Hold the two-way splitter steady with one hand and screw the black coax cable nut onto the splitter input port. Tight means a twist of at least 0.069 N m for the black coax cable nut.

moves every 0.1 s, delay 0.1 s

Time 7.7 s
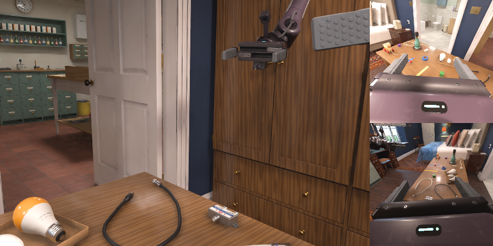C511 R538495431451515414413496549110e612427529 L519494289403515519519500598110e648451317

hold
hold
hold
hold
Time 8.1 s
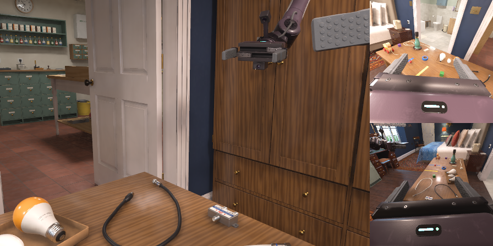C511 R538495431451515414413496549110e612427529 L519494288403516519519500598110e648451316

hold
R502500499500500500466 L502500500500500500460
R500500497501500499500 L500500504499501499460
R500499495502501499500 L498501510498501498460
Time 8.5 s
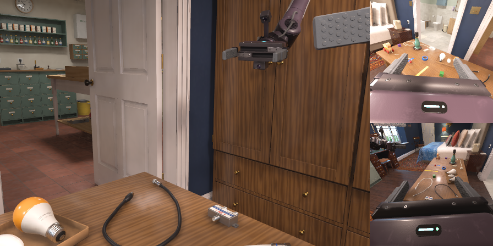C511 R538494431451515414413496549110e612427529 L519493290403516519520501598110e648451317

R500499493503501498500 L495501521497502495500
R499499491504501497500 L492499532496504493500
R498498489505502496500 L489498543494505491460
R498497486507503494500 L488498551492506489460
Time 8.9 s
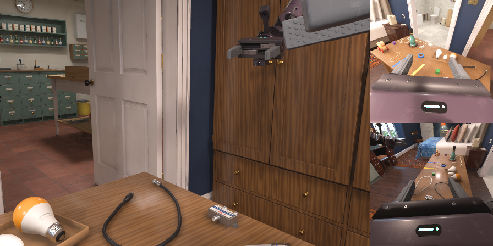C511 R536493427450522416414498551076e612426529 L515493304407527523525505597071e650449317

R497497482508503493500 L487497555492507488460e487509490
R496496479509503492500 L487497556492507488473
R496495478510504491500 L487497557492507488500
R496496479510504491500 L488497556492507487500
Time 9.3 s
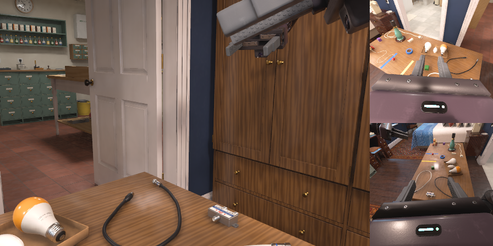C511 R534491419450539423417502555076e610429528 L509491329416547527536512592030e646451313

R496496479510504491500 L488497556492507487500
R496496479510504492500 L488498555492507488500e436535477
R497496480510504492500 L489498553493507488500e425537482
R498496482510503493500 L490497550494507489500e414536490
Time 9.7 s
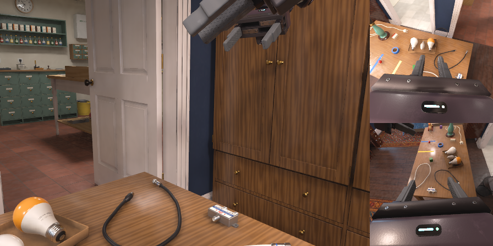C511 R531489410452556433421504561076e603439524 L503489355429565528548515586030e626461305

R497497483509503493500 L491498546494507489500e409537509
R498497482508504493500 L491499546495508489500e403537531
R498497484508504494500 L491498544496508491500e404528543
R499498487507503495500 L493496538496507493500e408506525
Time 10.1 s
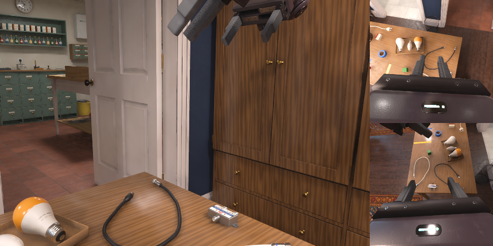C511 R529487403455569444425504566076e590450515 L498488375443577529560514579030e593474313

R499499489506502496500 L495496533497506493500e407476490
R501500488506502496500 L496498527498505493500e411456476
R501499487506503495500 L496499524498505492500e420451486
R500498488506503495500 L495499527498505492500e428452504
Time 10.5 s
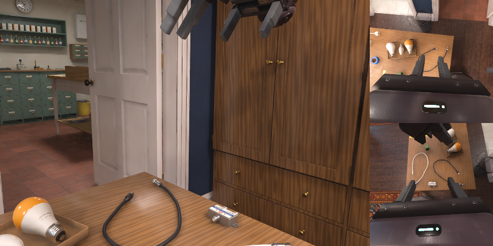C511 R528486399457576451428503569076e576456503 L495486389453583529567512573030e558459306

R499498489506502495500 L494497532497505492500e437456518
R499498489507503495500e459490470 L494496535497506492500e446461528
R500496487507503495500e449470473 L493495543497508490500e449460540
R501496486507503494500e444450478 L492494549496509489500e454458552
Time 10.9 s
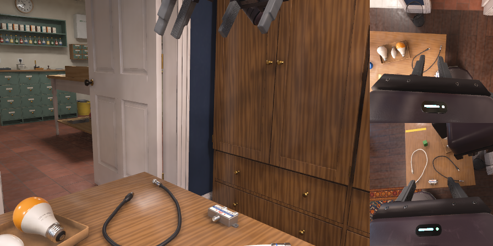C511 R527484394461583460430502572076e556451490 L492486405467590528575507566030e535441316

R500496488507504495500e456448483 L492493546496508490500e463463554
R500496490506503496500e472459487 L494494537497507492500e475468548
R502497492504502497500e485473493 L498495525498505495500e485476535
R503498495503502498500e493485499 L500496514499503497500e491484525
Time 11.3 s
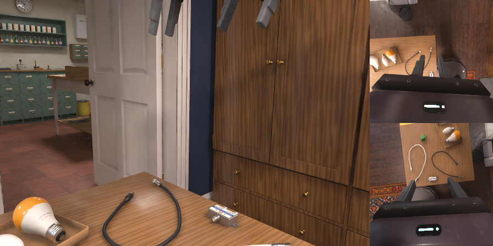C511 R525483390465588468433500575076e541432481 L488483422481595525582501558030e524427334

R503499496e499494504 L502498506
hold
hold
hold
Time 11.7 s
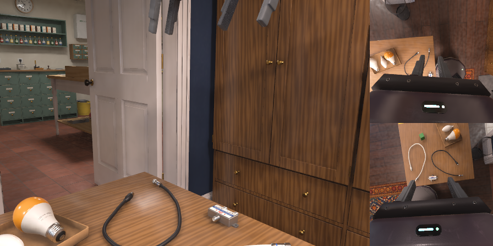C511 R526483390465588469434500575076e540430479 L488483424482595525582500557030e523425336

hold
R503502498 L503502499
R503505498e504508508 L503506499e498504508
R503509497e503512508 L503510498e498509508
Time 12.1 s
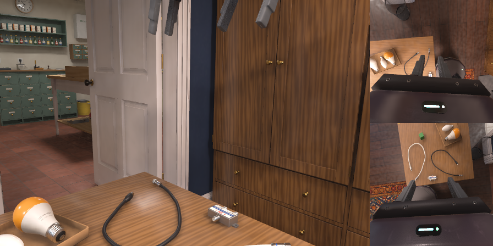C511 R525484390465589469434500575076e540431480 L488484424482595525582500557030e523426336

R503513498e503516508 L502513498e498513509
R503517498e504519508 L501516499e499516509
R503521499e505522509 L502521499e499518509
R503525498e505524510 L503524499e499520508
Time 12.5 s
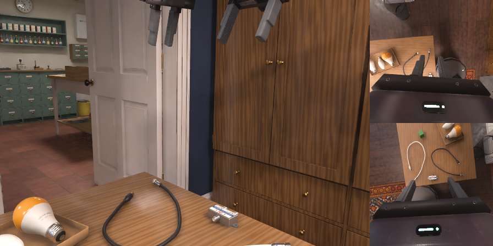C511 R525490390465589469434500575076e540436480 L487490424482595525582500557030e523431336

R503524497e505524509 L503524498e499521508
R502520497e504522508 L503521498e499519508
R502518497e503521508 L502519499e499518508
R503519498e503521508 L502519499e498519508
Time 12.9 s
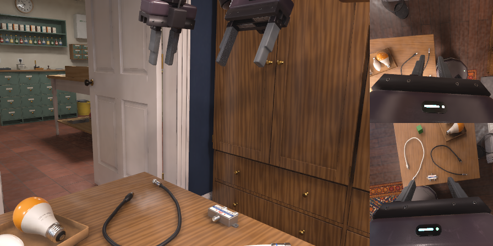C511 R525501390465589469434500575076e540448480 L487502424482595525582500557030e523443336

R503520498e503522508 L503520499e498520508
R503521498e503523508 L503521499e499520508
R502521498e504523508 L502521499e499520508
R502520498e504522508 L502520499e499519508
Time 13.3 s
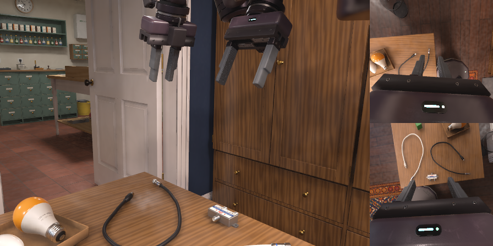C511 R525510390465588469434500575076e540457480 L488511424482595525582500557030e523452336

R503519498e503521507 L502519498e499518508
R503520498e503522507 L502520498e499519508
R503520498e503522507 L502520499e499520508
R502521498e503522508 L502521499e499520508
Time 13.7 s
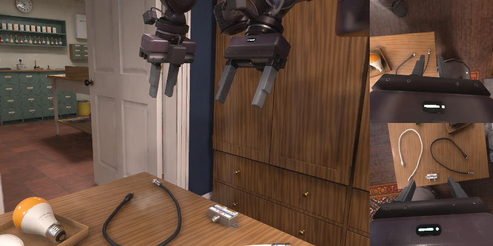C511 R525519390465589469434500575076e540466480 L487520424482595525582500557030e523461336

R502520498e503522507 L503521499e499520508
R503521499e504523507 L502521499e499520508
R503520498e503522507 L502520499e499519508
R503519498e503521507 L502519498e499519507
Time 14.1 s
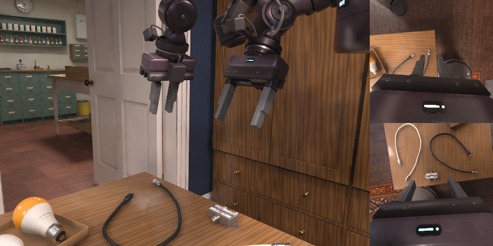C511 R526528390465589469434500575076e540475480 L487529424482595525582500557030e523470336

R502520498e503521507 L502520498e499519507
R502521498e504523507 L503521499e499520508
R502519499e503522507 L502519499e499519508
R502520499e503522507 L502520499e499520508
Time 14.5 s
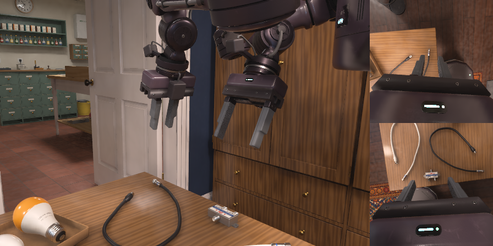C511 R525537390465589469434500575076e540484480 L488537424482595525582500557030e523478336

R503521498e503522507 L502520499e499520507
R503521498e503522507 L502520499e499520507
R502519498e503522507 L502520499e499519507
R502520499e503522507 L502521499e499520507
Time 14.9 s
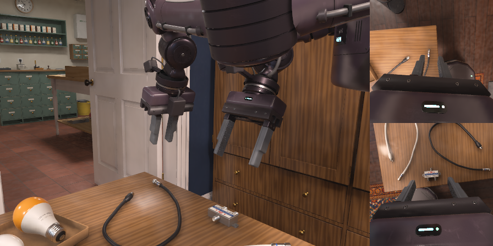C511 R526546390465588469434500575076e540493480 L488547424482595525582500557030e523487336

R502521499e503523507 L502520499e499520507
R502520499e503523506 L502520499e499520507
R502517498e502521506 L502517499e499519507
R503514498e501518505 L502514498e499517507
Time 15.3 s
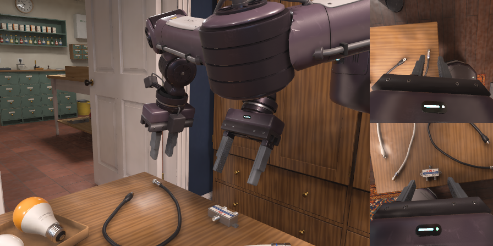C511 R525554390465589469434500575076e540500481 L488554424482595525582500557030e523494336

R503510498e502514506 L502510499e499512507
R503506499e503509506 L502506499e499507507
R503503499
hold
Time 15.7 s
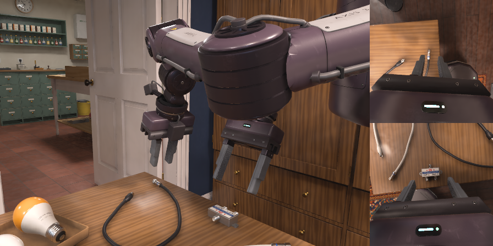C511 R526557390465588469434500575076e540505480 L488558424482595525582500557030e523500336

hold
hold
R500504496500500500494e503501506 L501505499500500500494
R498508494e502498506 L500510500500499500500e498497507
R495514492e500496504 L497516501500498500500e499495508
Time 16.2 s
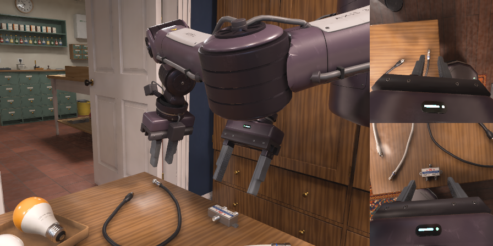C511 R525559389465588469434500575076e539504480 L487559424482595525582500557030e523499336

R493518490501500500500e499495502 L495519501500498500500e497495509
R493517490e499495502 L496519501e497497510
R495515493e501499503 L497515501500499500500e498499510
R497512494 L499513501
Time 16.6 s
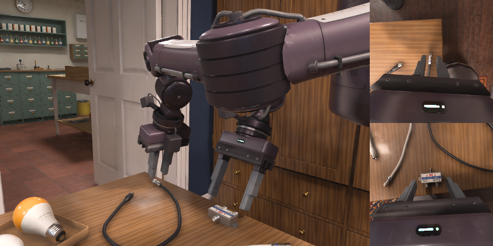C511 R522565386465589470434500575070e538502478 L485566425482595525581500559024e522498337

R499511495 L500511502
R499509496 L500510501
R499507496 L501508501
hold
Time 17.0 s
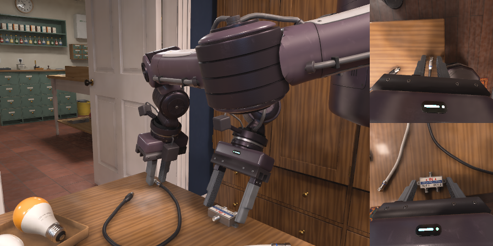C511 R520570384465589470434500575070e539504477 L484571426482595524581500559024e522499339

hold
hold
hold
hold
R502501499
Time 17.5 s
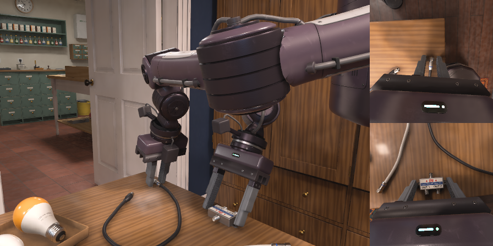C511 R520570384465589470434500575070e539504478 L484571426482595524581500559024e522499339

R503502499
hold
hold
R502501498
hold
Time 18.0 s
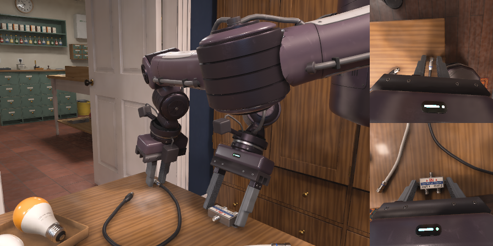C511 R520571384465589470434499575070e539504477 L484571426482595524581500559024e522499339

R501501499500500499470 L502503500501500500484
hold
R501501499500500500500
hold
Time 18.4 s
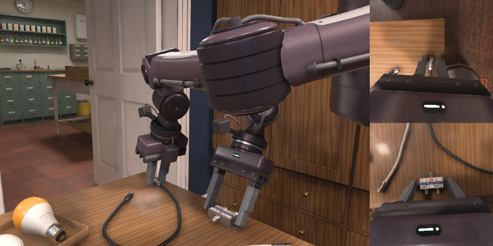C511 R520571384465589470434500575070e539504478 L484571426482595525581500559015e522499339

R502501499
hold
hold
hold
R502495499 L501500500
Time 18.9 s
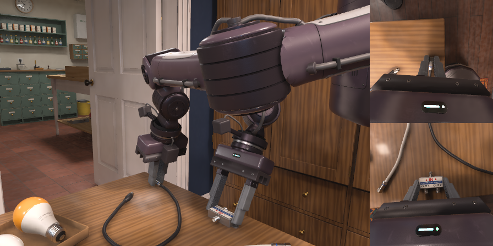C511 R520571384465589469434500575054e539504478 L484571426482595525581500559012e522499339

R502488500 L501496499
R502476501500499501500e497484506 L502488499
R503468505500496503500e496472514 L503480498500500499500
R507471517499489507500e507476536 L504475494500501496500e496482505
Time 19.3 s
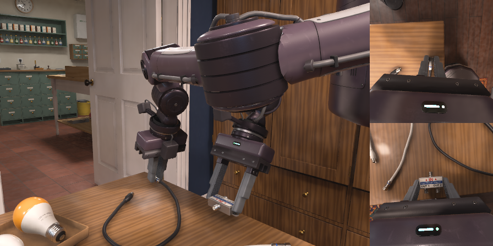C511 R520563385465588468433500574054e538500478 L484568427482595525581500559012e522498338

R510478529497482511500 L505471490501501492500e495472502
R509484535496480513500 L507467484502501487500e496466498
R506487536496479514500 L508465479503502483500e498462497
R501488531497479516500 L509463475503503481500e499462500
